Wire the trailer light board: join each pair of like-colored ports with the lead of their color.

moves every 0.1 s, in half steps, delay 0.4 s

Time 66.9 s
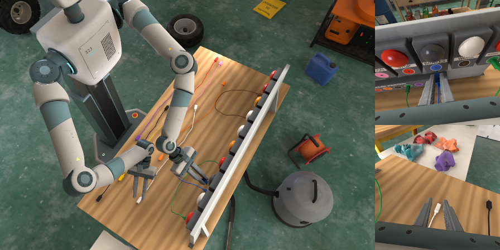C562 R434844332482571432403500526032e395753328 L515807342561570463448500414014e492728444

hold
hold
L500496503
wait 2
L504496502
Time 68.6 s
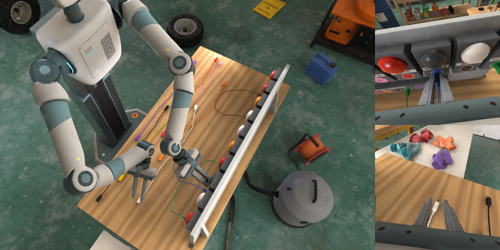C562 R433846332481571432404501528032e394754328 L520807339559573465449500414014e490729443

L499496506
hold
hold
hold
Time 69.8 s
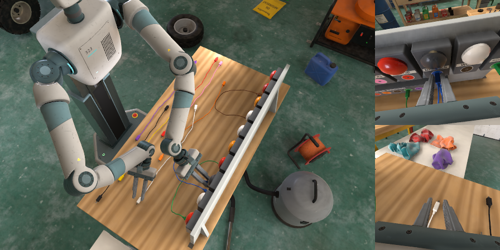C562 R433847332480571432404500528032e395754328 L520807339560571464448500414028e491729443

L448464550500496500500
L436462580500488500500
L445476608500476500500
L467498629500466500500
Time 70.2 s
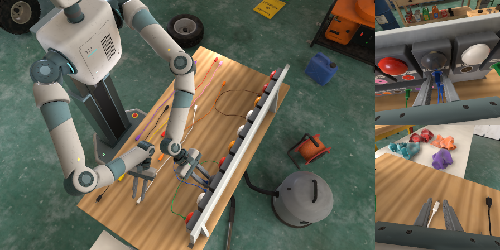C562 R433847332480571432404500528032e394754328 L520807339560571463448500414028e491729443

L490520638501458502504
L506534641501452502500
L511542642503450500500
L511544642502450499500
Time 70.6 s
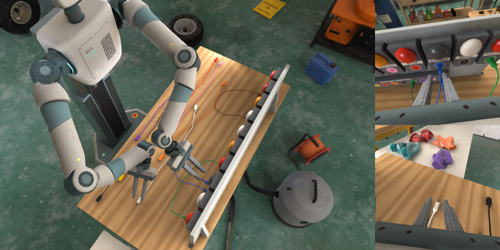C562 R433847332480571432404500528032e394754328 L511802349562571466453500412028e496723447

L511544645502450499500e524548537
L511542645502450499500
L511544645501450502500
L511544642501450502500e523524535
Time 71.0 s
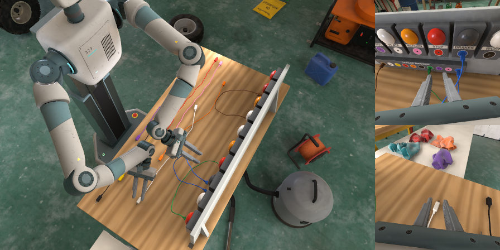C562 R433847332480571432404500528032e394754328 L510806371568571482475499403032e501725452

L511544642500450500500e523518535
L510542641502450499500e521500529
L507542640502450499500e523508535
L506540641503450500500e523504535
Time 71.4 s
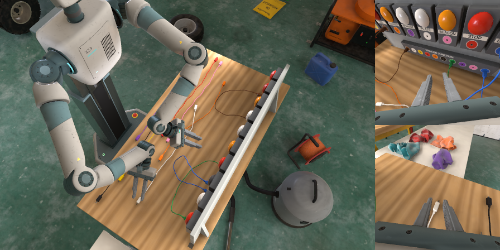C562 R433846332480571432404500528032e394754328 L511813394571571501502500400032e505732459

L506540641501450502500e525506541
L507540640500450500500e528514552
L505544637500450500500
L502548634500452500500
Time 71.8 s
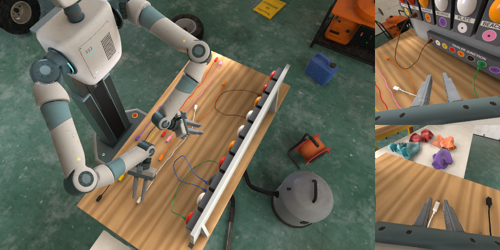C562 R433847332480571432404500528032e394754328 L513821416568571520529499404032e509733465

L496556623501452502500
L491566610501452502500
L484574589501456502500
L480576565500462500500
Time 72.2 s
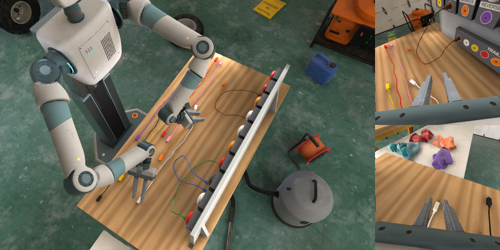C562 R433847332481571432404500528032e394754328 L514827439559571538555500416032e514735473

L483562539502472499500
L488538520
L493516508500494500500
hold
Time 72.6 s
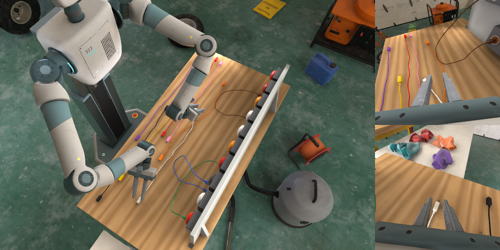C562 R433846332480571432404500528032e394754328 L512838457546571553575500434032e516744484

hold
hold
R500520503500504500500 L490500513500484500500
R500542503500506500500 L480506526499470498500
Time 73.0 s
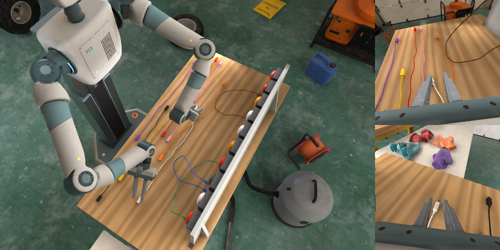C562 R433847332480571432404500528032e394754328 L510846462540570559583501444032e515751485

R498552501 L476522534499462498500
R499544498 L480540536497466500500
R497528500 L490548529498478501500
R497512500500500500500 L495546522
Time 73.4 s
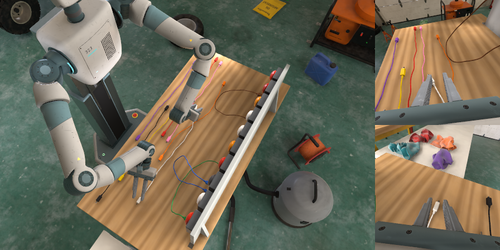C562 R433847332480571432404500528032e395754328 L510846462539571559583500445032e515751486

L499532511500496500500
hold
hold
hold
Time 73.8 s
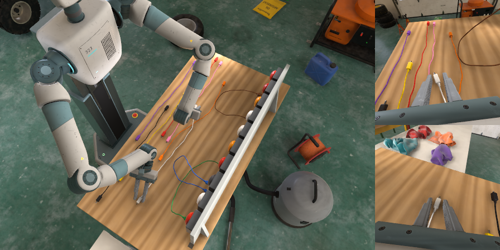C562 R433855331478571433405500531032e396758331 L507851468527571565592500462032e514756489

R500498503500500500468 L500498503500500500468
hold
hold
hold
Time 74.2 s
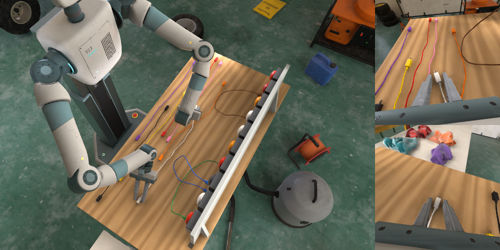C562 R433855331478571433405500531032e396759331 L507856469526571566593500463032e513759490

hold
hold
R505472503500496500500 L505468493500508500500
R514446504500490500500 L513438484500518500500
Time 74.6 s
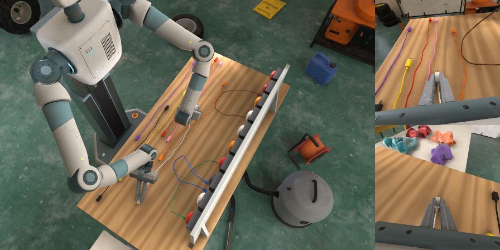C562 R433855331478571433405500531014e396759331 L507856469526571566593500463014e513759490

R527414509500484500500 L527414473499530498500
R539400517500478500500e522436483 L536410468500538500500
R557400529498472501500e549422491 L545422467500546500500
R571406541498468501500e565424502 L551438467500548500500
R584422553498464501500e572440514 L553456470500550500500
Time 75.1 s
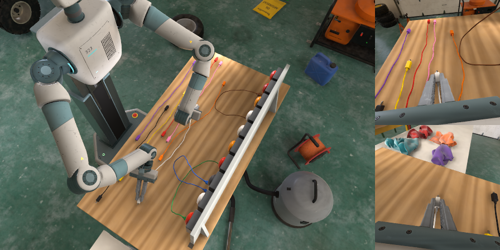C562 R434853332480571432404500529014e396757330 L508852468528571565592500460014e514756489

R591436563500464500500 L554466472500550500500
R597450571500462500500 L554476472500550500500
R600458574500462500500 L553480470500550500500
R601464575500462500500 L553488470500550500500
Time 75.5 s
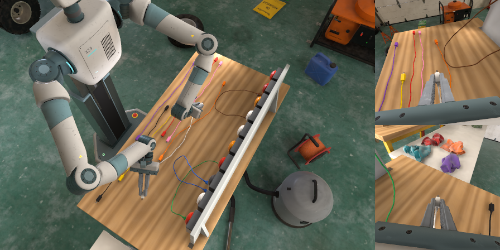C562 R442837335490571430401500514014e401746328 L514839462543571556580500439014e518745488

R602464577500462500500 L554490472499550498500
R601466578500462500500 L553494473499550498500
R601464578500462500500 L552494472499550498500
R600464577500462500500 L550496470500550500500e514476530
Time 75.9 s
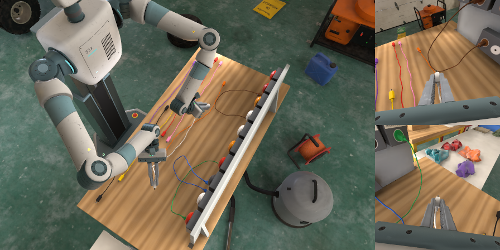C562 R458828346504571430400500493014e412740332 L523834457556571542560500420014e520737489

R601464578500462500500 L550496470500548500500e516492549
R601464578502460499500 L550496470500548500500e517490553
R601464578502460499500 L549496471500550500500e515490554
R601464578500462497500 L549496471499550498500e516494564
